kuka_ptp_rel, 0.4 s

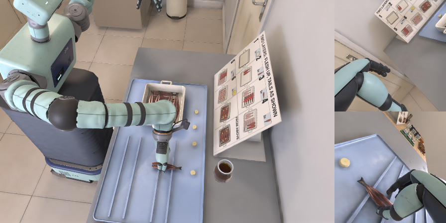R joints 122 53 -119 74 -122 106 -86, 640 -316 29, 1 0 -100, 5 -100 0, 17, tips 13 19 105, 13 60 106, 6 36 62. L joints 91 112 -38 126 131 -97 75, 434 323 225, 0 0 -100, -100 0 0, 81, tips 13 10 103, 18 -89 104, 3 -90 105. Torso joints 140. Base. Camera 725 -654 827, -12 58 -81, 98 20 0

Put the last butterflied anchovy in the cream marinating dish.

R: PTP_REL {A1 -0.96, A2 -0.29, A3 0.19, A4 0.04, A5 -0.11, A6 -0.71, A7 1.00}
R: GRIP(17.2)
